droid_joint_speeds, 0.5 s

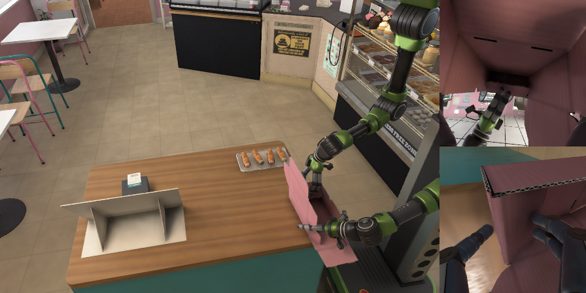R joints -23 -10 95 -28 -77 -60, 447 -92 63, 32 33 -89, -13 95 30, 54, tips 0 -37 145, 12 35 147, -12 35 147. L joints 7 -7 76 -111 45 -23, 449 82 51, 1 -81 -58, 100 6 -7, 126, tips 0 99 130, 12 -97 132, -12 -95 134. Torso joints 782. Base. Camera 943 877 1123, -9 -78 -62, -99 15 -4

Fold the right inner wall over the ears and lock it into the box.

[0.00, 0.00, -0.02, 0.00, 0.01, 0.01, 0.58, 0.000, 0.005, 0.000, 0.000, 0.005, 0.000, 0.000, -0.004, 0.000, 0.00, 0.00, 0.00, 0.00, 0.00, 0.00, 0.00, 0.000, 0.000, 0.000, 0.000, 0.000, 0.000, 0.000, 0.000, 0.000, 0.000, 0.000, 0.000, 0.000]
